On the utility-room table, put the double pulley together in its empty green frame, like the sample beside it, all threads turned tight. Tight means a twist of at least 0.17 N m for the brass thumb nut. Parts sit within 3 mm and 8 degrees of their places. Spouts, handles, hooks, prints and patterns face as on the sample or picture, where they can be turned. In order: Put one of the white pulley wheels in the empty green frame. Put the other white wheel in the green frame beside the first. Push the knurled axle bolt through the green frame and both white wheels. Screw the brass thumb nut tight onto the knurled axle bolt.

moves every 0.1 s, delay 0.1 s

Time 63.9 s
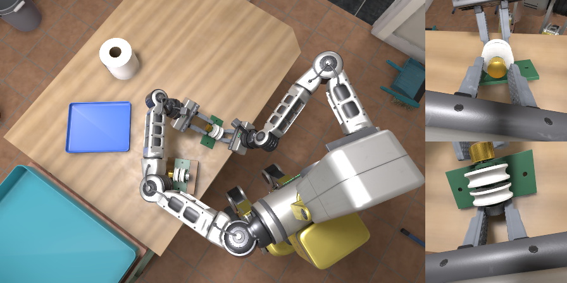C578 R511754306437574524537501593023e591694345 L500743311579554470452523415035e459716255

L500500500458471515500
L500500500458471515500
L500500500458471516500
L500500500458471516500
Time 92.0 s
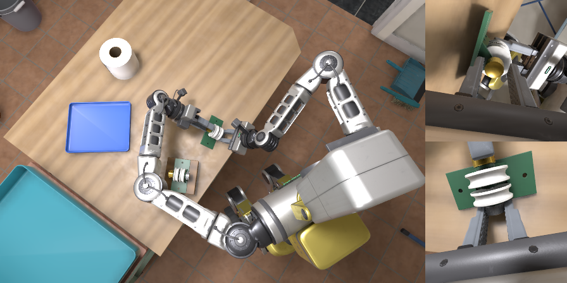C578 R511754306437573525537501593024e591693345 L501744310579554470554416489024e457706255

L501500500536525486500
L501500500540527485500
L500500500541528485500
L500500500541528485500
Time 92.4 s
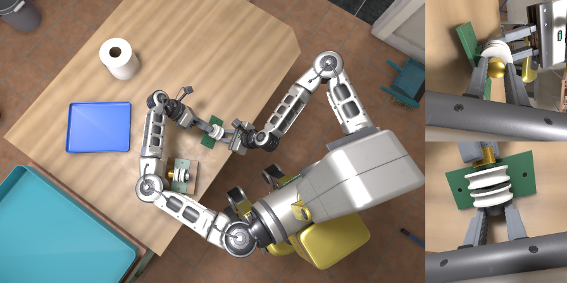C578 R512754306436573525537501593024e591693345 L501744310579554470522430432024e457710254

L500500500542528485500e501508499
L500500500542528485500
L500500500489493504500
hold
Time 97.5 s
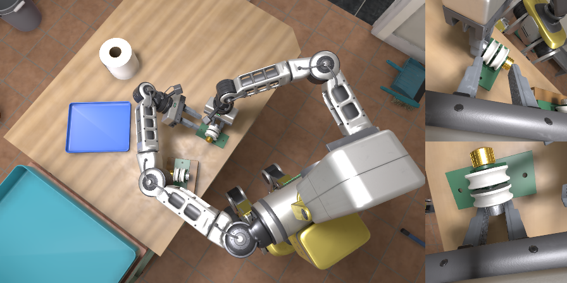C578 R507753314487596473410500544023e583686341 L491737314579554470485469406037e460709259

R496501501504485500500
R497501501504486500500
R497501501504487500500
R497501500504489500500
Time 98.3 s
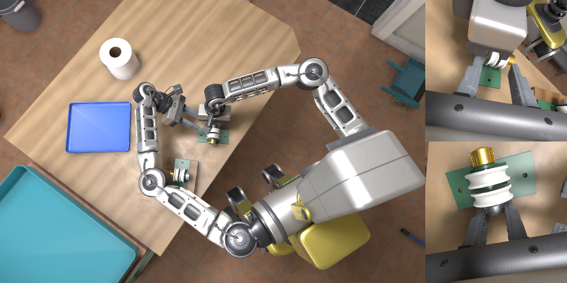C578 R504753314499598481400500507024e575687336 L491737314579554470485469406037e460709259

hold
hold
R500501501501500501517
hold
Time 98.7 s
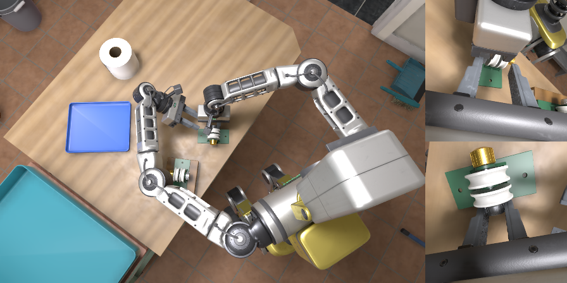C578 R504753314499598482400500503023e574687336 L491737314579554470485469406037e460709259

hold
hold
R499494501
R499484503
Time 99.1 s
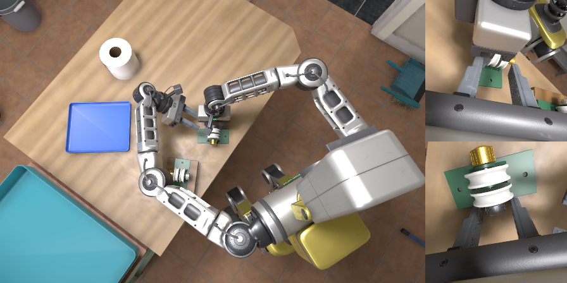C578 R504753314499599483400499503040e575687336 L491737314579554470485469406037e460709259

R500476506
R501471508e502482498
R501469510e503482498
R500469511
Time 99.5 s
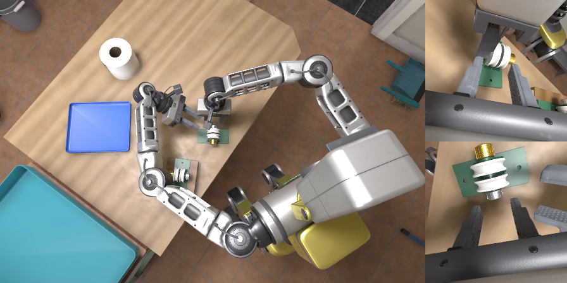C578 R504742317499599483400499503040e576681336 L491737314579554470485469406037e460709259

R500472511
R501477509
R501484506
hold
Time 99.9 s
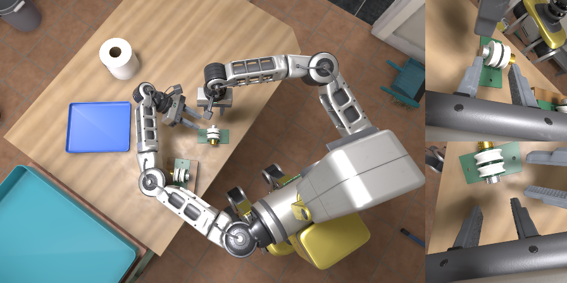C578 R504730322498599483400499503040e577676335 L491737314579554470485469406037e460709259

hold
hold
hold
hold
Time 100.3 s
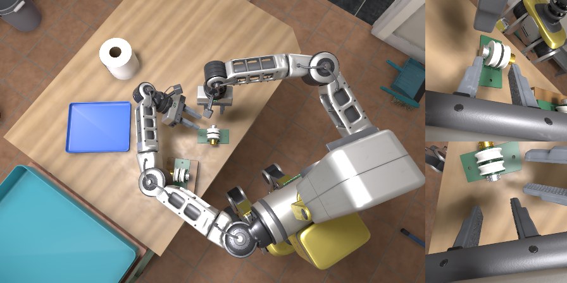C578 R504730322499599483400499503040e577675335 L491737314579554470485469406037e460709259

hold
hold
hold
hold
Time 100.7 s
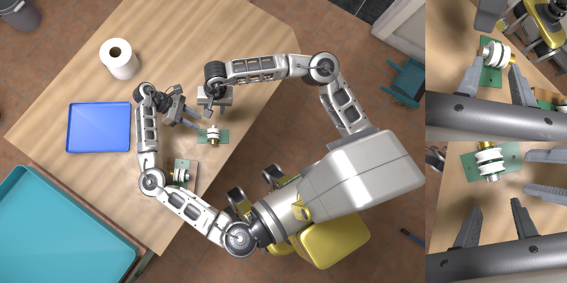C578 R504730322499599483400499503040e577675335 L491737314579554470485469406037e460709259

done
